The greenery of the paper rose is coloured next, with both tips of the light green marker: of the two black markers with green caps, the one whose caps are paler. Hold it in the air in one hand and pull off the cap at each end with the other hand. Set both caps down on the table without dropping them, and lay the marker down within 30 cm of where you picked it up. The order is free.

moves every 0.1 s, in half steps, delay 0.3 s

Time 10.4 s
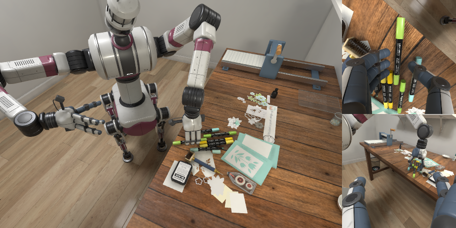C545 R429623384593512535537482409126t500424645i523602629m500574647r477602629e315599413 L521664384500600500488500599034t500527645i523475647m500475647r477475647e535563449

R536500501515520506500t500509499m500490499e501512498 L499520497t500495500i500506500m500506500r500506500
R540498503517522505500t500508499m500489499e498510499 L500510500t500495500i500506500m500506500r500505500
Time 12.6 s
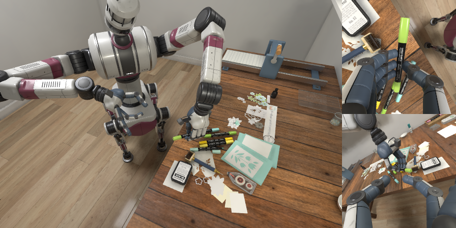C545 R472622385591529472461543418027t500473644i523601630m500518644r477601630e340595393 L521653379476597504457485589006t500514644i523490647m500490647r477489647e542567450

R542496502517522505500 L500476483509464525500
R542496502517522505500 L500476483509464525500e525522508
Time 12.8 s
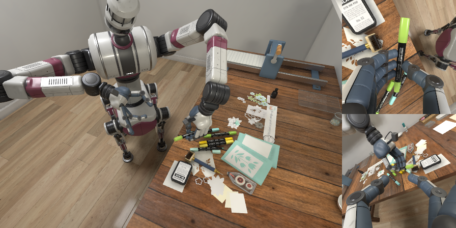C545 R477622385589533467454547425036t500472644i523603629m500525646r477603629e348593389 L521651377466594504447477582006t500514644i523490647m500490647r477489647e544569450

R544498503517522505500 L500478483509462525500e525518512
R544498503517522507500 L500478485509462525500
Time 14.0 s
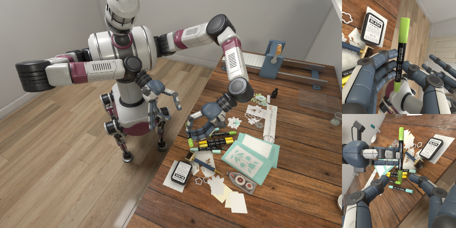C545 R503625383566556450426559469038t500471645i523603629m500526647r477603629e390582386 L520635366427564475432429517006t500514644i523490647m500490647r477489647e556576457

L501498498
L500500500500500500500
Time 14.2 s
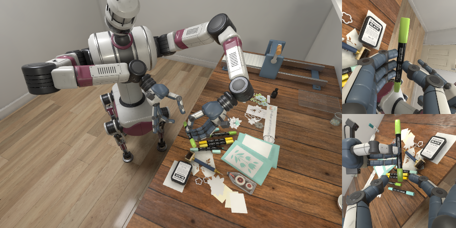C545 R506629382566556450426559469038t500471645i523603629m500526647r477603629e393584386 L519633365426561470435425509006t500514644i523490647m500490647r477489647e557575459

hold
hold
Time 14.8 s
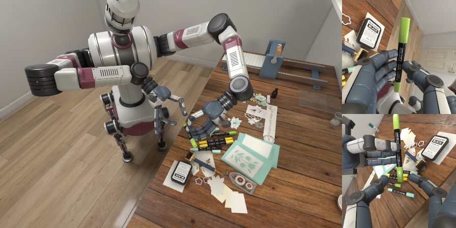C545 R507630381566556450426559469037t500471645i523603629m500526647r477603629e394585386 L519632364426559468436424508006t500514644i523490647m500490647r477489647e557576459

R516514493t500505500m500495500
R510510496m500495500
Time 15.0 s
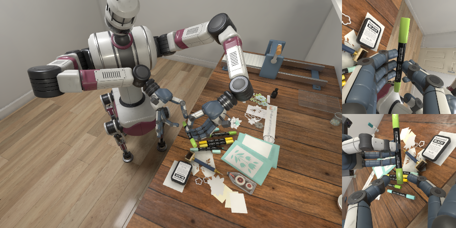C545 R510633380566555449426559468030t500475645i523603629m500523647r477603629e396586385 L519632364426559468436424508006t500514644i523490647m500490647r477489647e557576459

R505506498t500505500m500495500
Rt500504500m500495500
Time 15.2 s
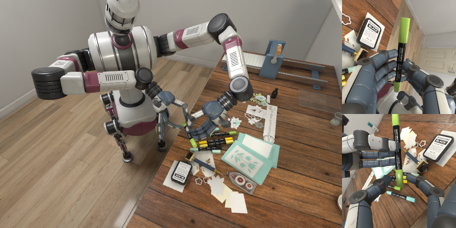C545 R512635379566555449426559468026t500477645i523603629m500520647r477603629e398588385 L519632364426559469436424508006t500514644i523490647m500490647r477489647e557576459

Rt500504500m500495500 Lt500465478r500522488
Rt500504500m500495500
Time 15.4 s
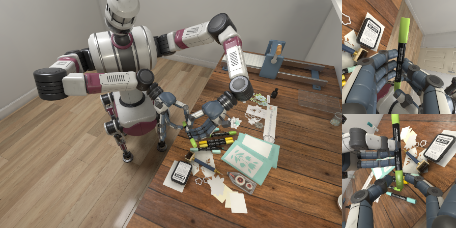C545 R513636379566555449426559468021t500479645i523603629m500518647r477603629e399589385 L519632364426559469436424508006t500514644i523490647m500490647r477489647e557576459

Rt500504500m500500499
Rt500499500m500498499
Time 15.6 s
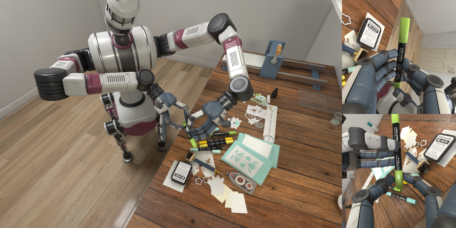C545 R513636379566555449426559468016t500482645i523603629m500515647r477603629e400589385 L519632364426559469436424508006t500514644i523490647m500490647r477489647e557576459

Rt500514494i500497503m500477489r500497503
Rt500527485i500494505m500457472r500494505
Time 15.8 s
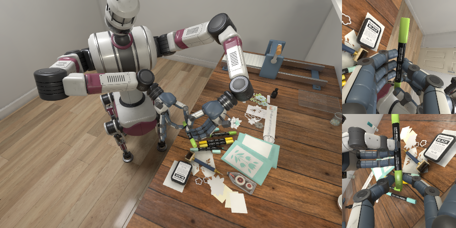C545 R513636379566555449426559468013t500483645i523603629m500514647r477603629e399589385 L519632364426559469436424508006t500514644i523490647m500490647r477489646e557576459

R499500502t500536476m500449457
R500500506i500494505r500494505
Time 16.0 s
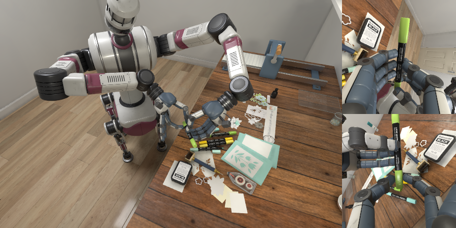C545 R513636379566555449426559468013t500484645i523603629m500515647r477603629e399589385 L519632364426559469436424508006t500514644i523490647m500490647r477489646e557576459

R497502512i500494505r500494505
R497504518i500493505r500493505
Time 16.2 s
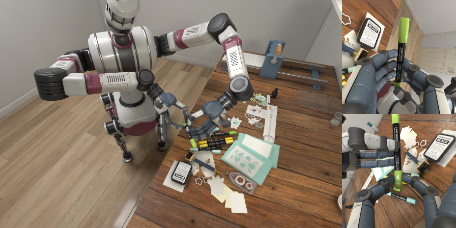C545 R513636379566555449426559468009t500485644i523599632m500511646r477599632e399589385 L519632364426559469436424508006t500514644i523490647m500490647r477490646e557576459

R497506525i500493505r500493505
R495506528
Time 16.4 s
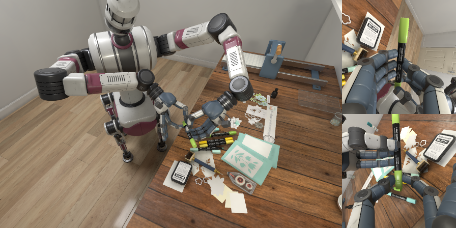C545 R512636379566555449426559468008t500486644i523597634m500511646r477597634e400589385 L519632365426559469436424508006t500514644i523490647m500490647r477490646e557575459

R493508529t500533478i500494504r500494504 L500500500
R494510532
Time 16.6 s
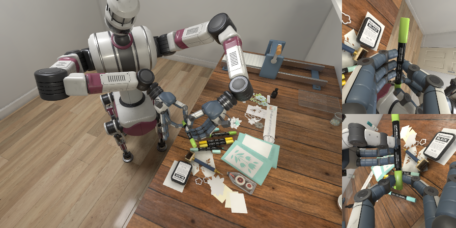C545 R512637381566555449426559468008t500486643i523592638m500512646r477592638e400589385 L519632364426559469436424508006t500514644i523490647m500490647r477490646e557575459

R494510530
R496508526
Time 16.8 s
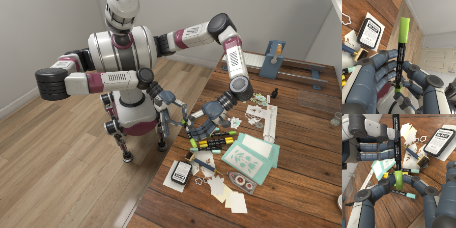C545 R512637384566555449426559468007t500487643i523590639m500512646r477590639e400589385 L519632364426559469436424508006t500514644i523490647m500490647r477490646e557576459

R496506520
R497504512
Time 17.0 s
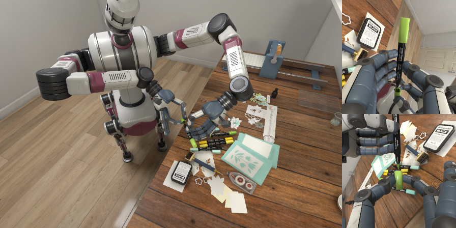C545 R511638387566555449426559468007t500487643i523586642m500512646r477586642e401589385 L519632364426559469436424508006t500514644i523490647m500490647r477490646e557576459

hold
R499502502
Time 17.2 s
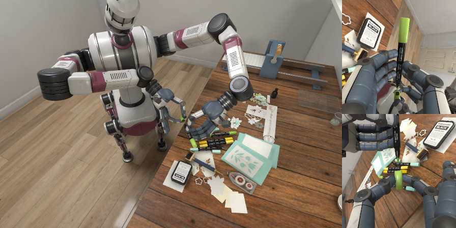C545 R510639390566555449426559468007t500487643i523585642m500512646r477585642e402589386 L519632364426559469436424508006t500514644i523490647m500490647r477490646e557576459

hold
hold
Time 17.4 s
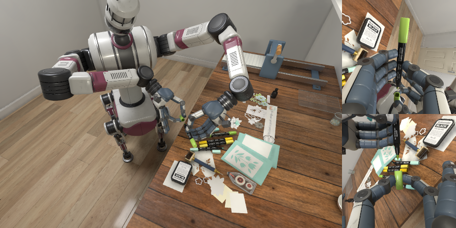C545 R510639391566555449426559468007t500487643i523585642m500512646r477585642e402590386 L519632364426559469436424508006t500514644i523490647m500490647r477490646e557576459

hold
R489486500
R477476497499500502500
R466476482500500506500
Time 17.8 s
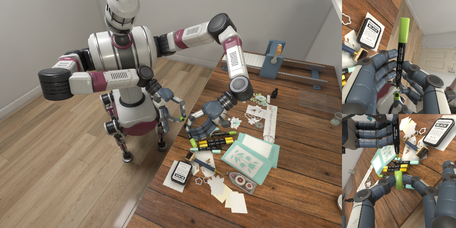C545 R510640391566555449426559468007t500487643i523585642m500512646r477585642e402590386 L519632364426559469436424508006t500514644i523490647m500490647r477490646e557576459

R461486463501498513500
R462504438500496522500
